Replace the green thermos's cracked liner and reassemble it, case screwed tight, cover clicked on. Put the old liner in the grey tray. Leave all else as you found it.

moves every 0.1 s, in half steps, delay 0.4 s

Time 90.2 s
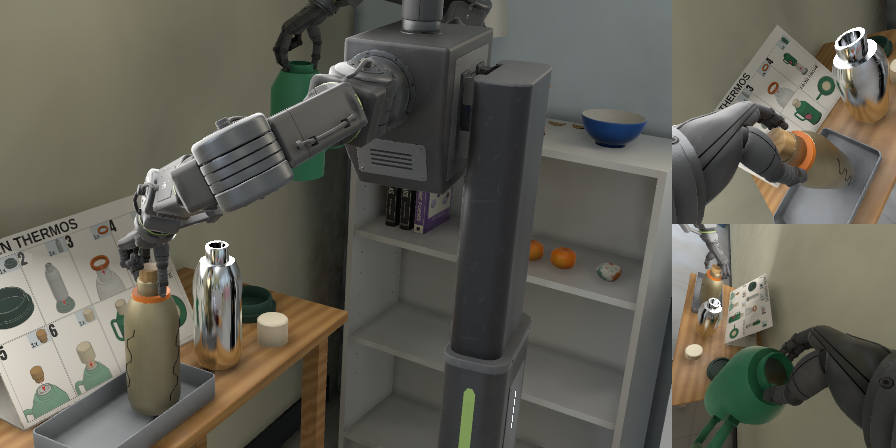C521 R485582696500600500407500463045t513509605i520567605m505566605r491535547l482535543e571558736 L433650576500600500560500420059t513497605i520425605m505425605r491466554l481467547e478575497

Lr500500501l500500501
L502488500
L502466500r501500502l500500501
L502442501r500500501
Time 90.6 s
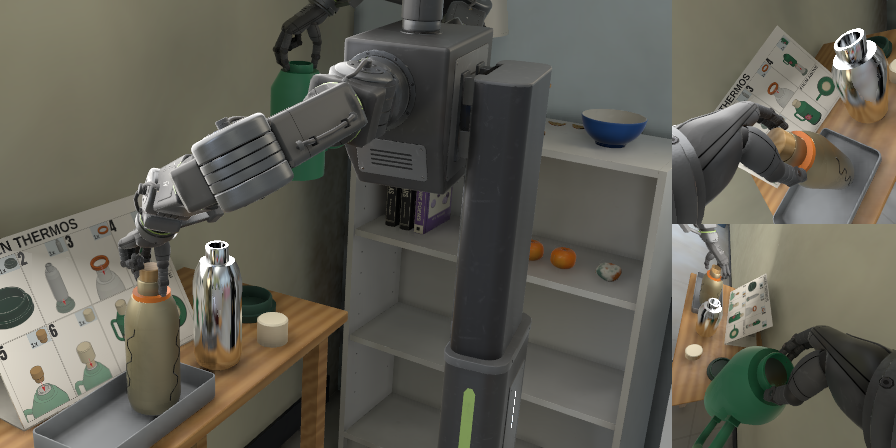C521 R485582696500600500407500463045t512509605i520567605m506566605r491536547l482535543e571558736 L433650576500600500560500420058t513496605i520425605m505425605r491466555l482467548e478575497

Rt506541486i498478495m499479492 L505428505500502500500r500500499
L515434521500508500500t500501500i500499500m500499500r500500499
L529452547500518500500
L542476574500530500500
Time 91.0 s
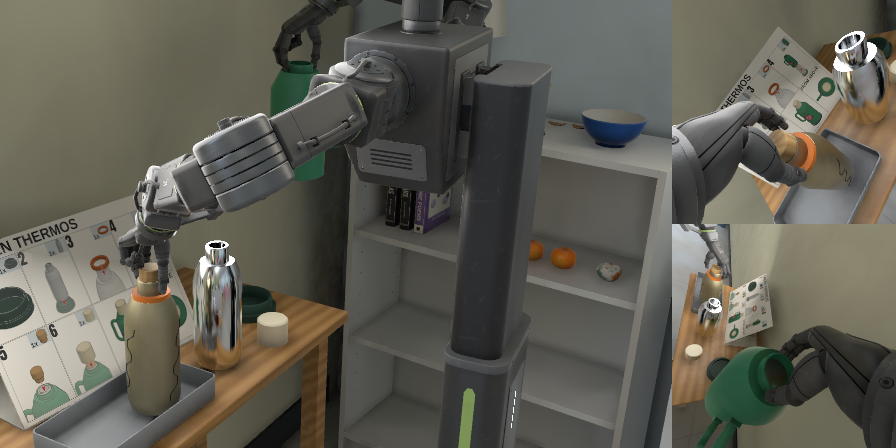C521 R485582696500600500407500463045t511509605i520567605m506566605r491536547l482535543e571559736 L433648576500600500560500420058t513496605i520425605m505425605r492466556l482467549e479575496

L551492597500538500500
L560500609502542500500
L564504614502544500500
L566504614502544500500
